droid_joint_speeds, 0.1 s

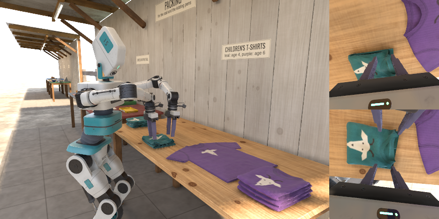R joints 101 18 -103 109 -87 74 51, 388 -13 72, 6 5 -100, 63 -78 0, 52. L joints 105 18 -114 83 -67 73 96, 492 71 71, -6 -5 -100, 63 -78 0, 52. Torso joints 295. Base. Camera 759 -1393 506, -20 96 -18, 98 21 0

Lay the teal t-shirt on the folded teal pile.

[-0.01, -0.12, -0.10, -0.01, -0.05, -0.11, 0.10, 0.60, -0.04, 0.09, -0.05, 0.15, -0.08, -0.10, 0.05, 0.59, -0.003, 0.000, 0.000, 0.00]
